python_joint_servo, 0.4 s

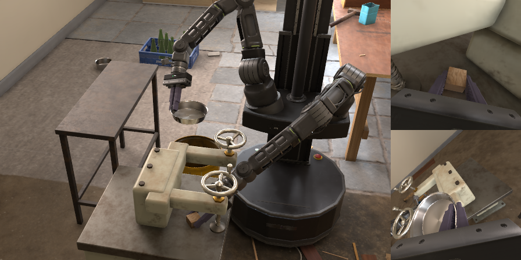R joints 17 -30 -46 133 29 37 110, 316 -492 780, 76 3 -65, -24 -91 -33, 6. L joints -21 96 22 47 56 -5 76, 655 -338 518, 52 -65 -56, -78 -63 0, 42. Torso joints 300. Camera 1835 -93 1746, -81 -16 -56, -20 98 0
right.servo_j([0.296, -0.527, -0.803, 2.323, 0.501, 0.640, 1.916])
right.gripper.move(0.006)
left.servo_j([-0.367, 1.683, 0.386, 0.822, 0.974, -0.082, 1.332])
left.gripper.move(0.042)
torso.move(0.300)

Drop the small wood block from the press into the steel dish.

right.servo_j([0.295, -0.527, -0.806, 2.321, 0.504, 0.646, 1.917])
right.gripper.move(0.000)
left.servo_j([-0.132, 1.528, 0.599, 1.175, 0.746, -0.150, 1.297])
left.gripper.move(0.032)
